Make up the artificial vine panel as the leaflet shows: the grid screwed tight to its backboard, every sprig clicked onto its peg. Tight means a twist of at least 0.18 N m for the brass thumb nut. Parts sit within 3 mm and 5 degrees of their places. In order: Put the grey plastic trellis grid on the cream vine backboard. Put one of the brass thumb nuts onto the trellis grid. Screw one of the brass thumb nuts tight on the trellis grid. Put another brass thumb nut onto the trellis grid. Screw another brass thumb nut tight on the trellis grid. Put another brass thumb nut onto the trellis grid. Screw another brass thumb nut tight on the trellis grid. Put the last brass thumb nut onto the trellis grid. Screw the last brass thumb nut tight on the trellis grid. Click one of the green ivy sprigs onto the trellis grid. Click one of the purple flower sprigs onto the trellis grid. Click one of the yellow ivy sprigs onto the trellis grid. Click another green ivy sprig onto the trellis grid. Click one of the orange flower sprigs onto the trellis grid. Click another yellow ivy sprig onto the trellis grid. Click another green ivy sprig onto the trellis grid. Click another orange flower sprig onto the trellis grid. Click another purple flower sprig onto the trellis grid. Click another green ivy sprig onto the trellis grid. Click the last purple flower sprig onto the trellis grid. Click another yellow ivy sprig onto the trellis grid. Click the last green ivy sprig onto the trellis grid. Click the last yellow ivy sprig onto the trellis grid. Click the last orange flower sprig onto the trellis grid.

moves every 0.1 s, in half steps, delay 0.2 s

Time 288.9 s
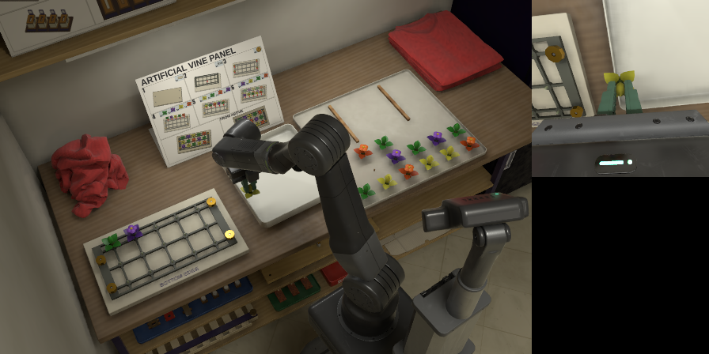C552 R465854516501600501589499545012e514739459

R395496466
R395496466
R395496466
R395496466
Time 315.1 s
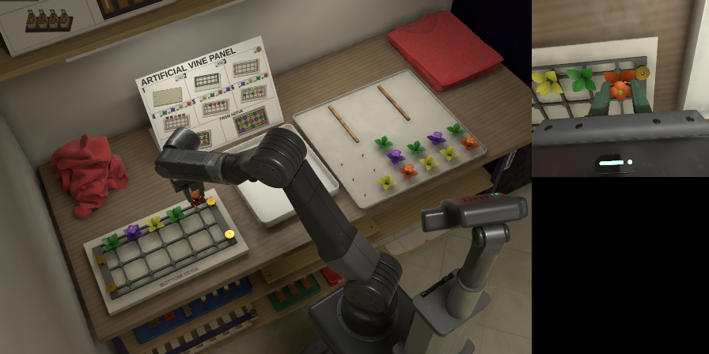C552 R428854510501600501589499545029e492750460

hold
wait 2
R504498500
R506498501
hold
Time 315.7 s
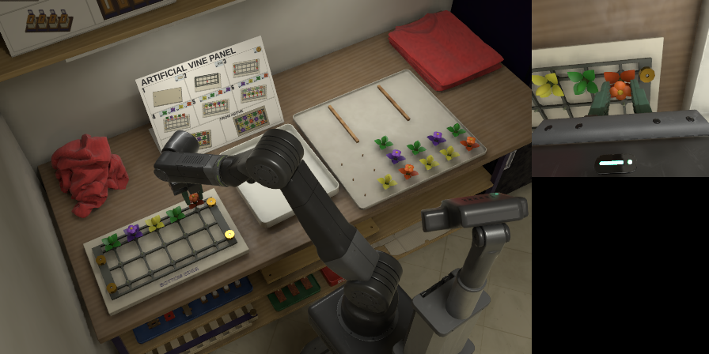C552 R427856510500600501589500545029e491751460

hold
hold
R503508499
R503518497
R503522497
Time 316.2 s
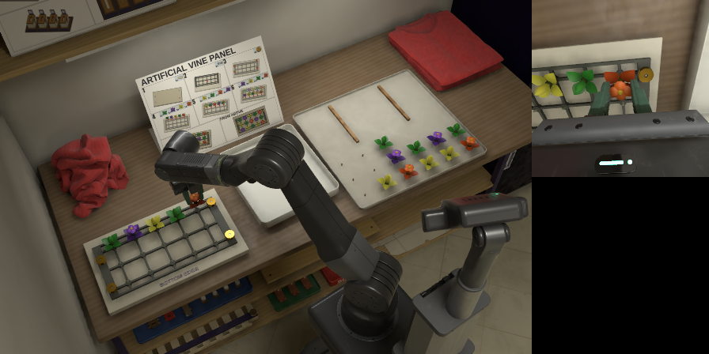C552 R428856510500600501589500545029e491750460

R503520497
R503516499
R502514501
R502508501
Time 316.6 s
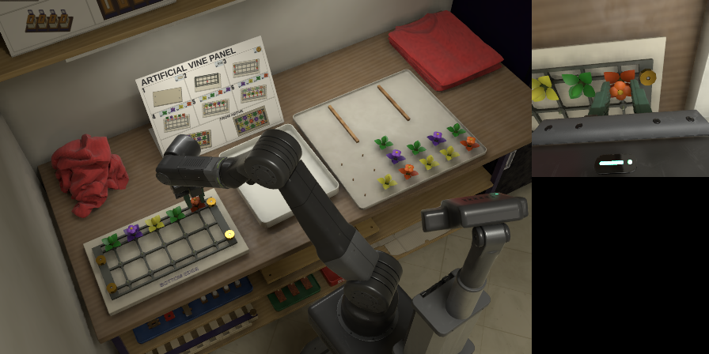C552 R428860510500600501589500545029e489752461

hold
R503502499
R503498499
hold
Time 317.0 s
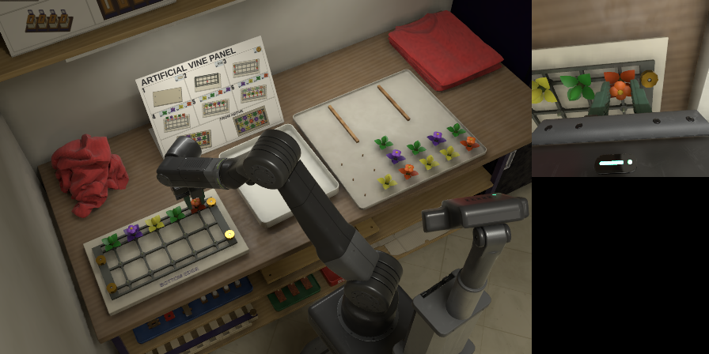C552 R428861510499600500589500545029e489752461

hold
R504500500
R504502500501500498515
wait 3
R502502501
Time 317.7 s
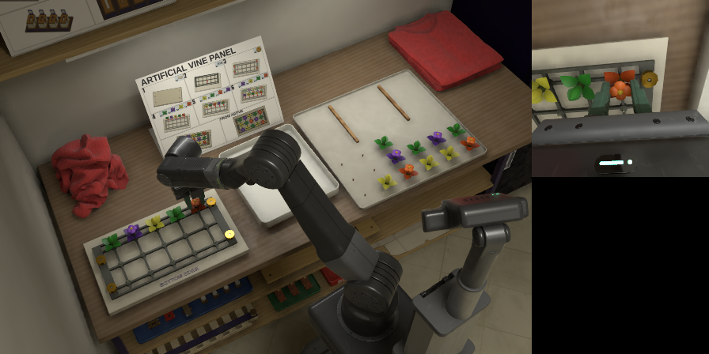C552 R428861510499600500589500545029e489752461

hold
hold
hold
R503478499
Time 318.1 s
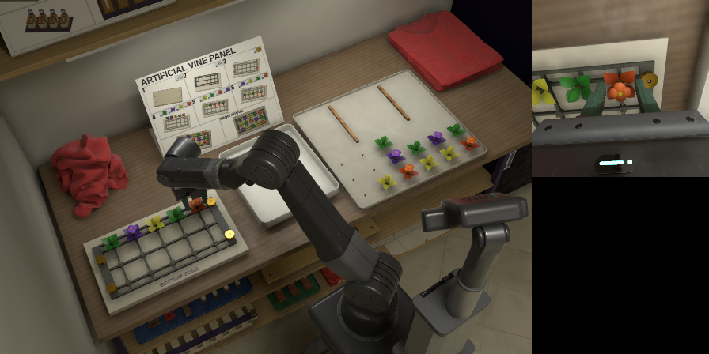C552 R428862510500600501589500545044e489752461

R504458500
R515438500
R531432503
R560446508
